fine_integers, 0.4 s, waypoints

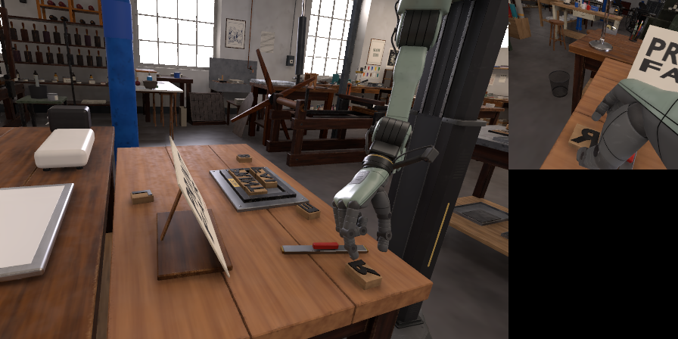R 472 446 68, -8 39 -92, 99 13 -3, 35, tips 19 19 148, 19 93 150, 8 52 89, -13 48 80. Base. Camera 860 877 403, -28 -90 -34, -96 27 8
47204,44572,6773,-18441,-20951,-3558,3455,1947,1901,14840,1921,9329,14984,796,5203,8900,-1316,4818,7964,0,0,0

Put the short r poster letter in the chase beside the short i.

48064,44865,3768,-18119,-21102,-3599,3525,1956,1883,14841,1911,9339,14985,797,5208,8915,-1315,4818,7975,10,0,0
